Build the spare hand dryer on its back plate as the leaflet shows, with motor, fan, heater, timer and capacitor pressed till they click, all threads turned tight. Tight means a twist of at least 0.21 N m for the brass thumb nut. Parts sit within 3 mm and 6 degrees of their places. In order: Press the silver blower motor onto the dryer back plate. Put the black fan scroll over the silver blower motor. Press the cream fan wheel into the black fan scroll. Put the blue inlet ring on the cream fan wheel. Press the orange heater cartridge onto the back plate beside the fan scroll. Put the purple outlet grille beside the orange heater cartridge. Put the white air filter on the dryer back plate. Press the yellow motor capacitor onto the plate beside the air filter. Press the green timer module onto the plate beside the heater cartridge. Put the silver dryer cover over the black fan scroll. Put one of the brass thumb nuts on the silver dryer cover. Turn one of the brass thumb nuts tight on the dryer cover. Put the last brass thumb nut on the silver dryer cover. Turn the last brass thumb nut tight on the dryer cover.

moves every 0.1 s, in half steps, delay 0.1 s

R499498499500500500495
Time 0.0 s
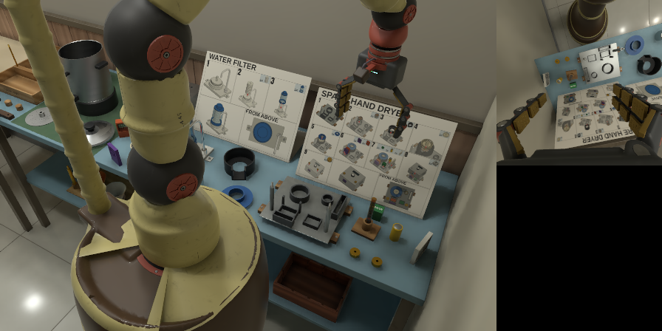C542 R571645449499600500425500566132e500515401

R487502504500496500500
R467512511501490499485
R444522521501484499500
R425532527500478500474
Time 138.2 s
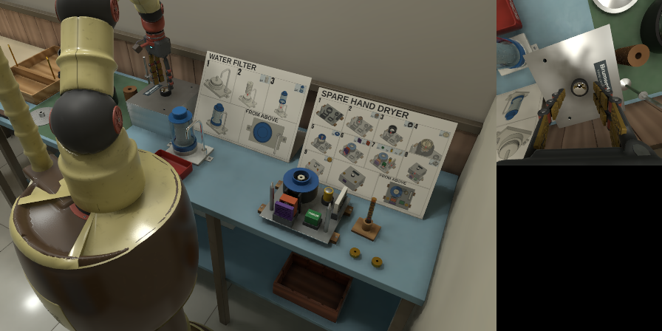C542 R419699595500600500429500570062e421568508

R500498497
R499502496
R499506496
R500508494499498499500
R500508494
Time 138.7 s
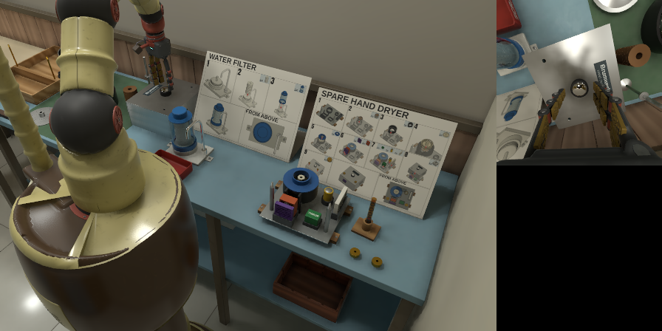C542 R419700595500600500429500570062e421569509

R499508496500500500500
R500508497
R500508497
R502508496
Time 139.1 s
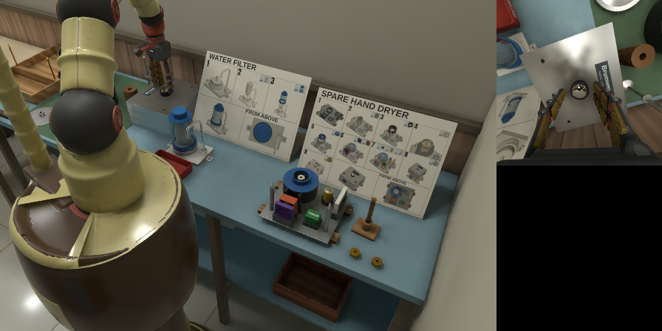C542 R419703595500600500429500570062e421571509

R500506497
R500506497
R499508496
R500506494
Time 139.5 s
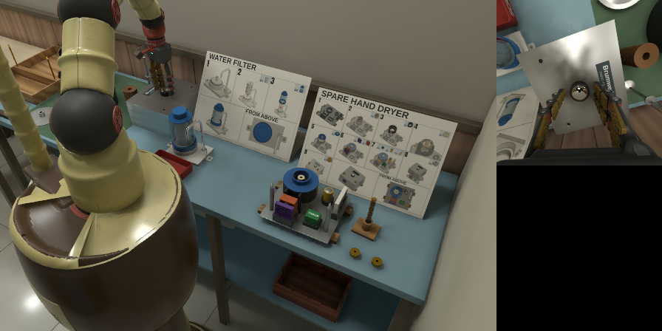C542 R419705595500600500429500570062e421572510

hold
R500496497
R500496497500500500470
hold
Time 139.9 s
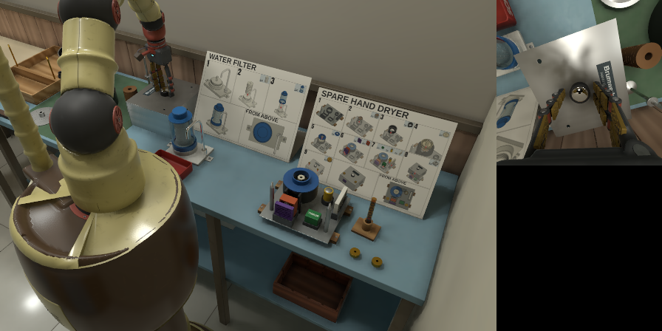C542 R419707595500600500429500570062e421573510

hold
hold
hold
hold
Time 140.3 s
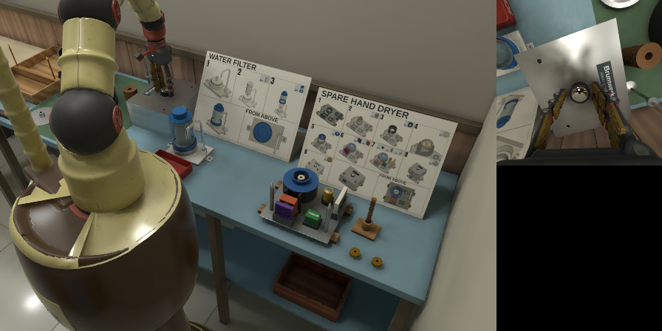C542 R419707595500600500429501570049e421573510

hold
hold
hold
hold
